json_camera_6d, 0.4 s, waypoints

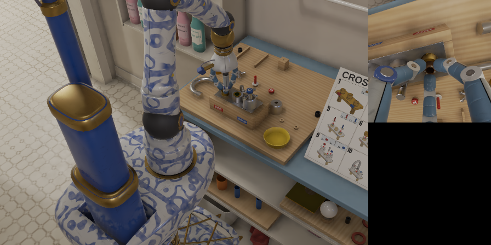R 140 -122 1451, 10 71 70, -5 -70 71, 14, tips 0 -14 147, 13 7 148, -13 8 147. Base. Camera 1799, -10 -71 -70
{"arm": {"position": [0.140, -0.122, 1.451], "rotation": [-0.993, 0.109, 0.036, -0.051, -0.698, 0.715], "gripper": 0.014, "thumb": [0.000, -0.014, 0.147], "index": [0.013, 0.007, 0.148], "middle": [-0.013, 0.008, 0.147]}, "base": [0.000, 0.000, 0.000]}

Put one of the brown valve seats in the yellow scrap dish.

{"arm": {"position": [0.139, -0.132, 1.441], "rotation": [-0.992, 0.119, 0.031, -0.062, -0.703, 0.708], "gripper": 0.000, "thumb": [0.000, -0.007, 0.143], "index": [0.003, 0.002, 0.142], "middle": [-0.006, 0.004, 0.142]}, "base": [0.000, 0.000, -0.001]}
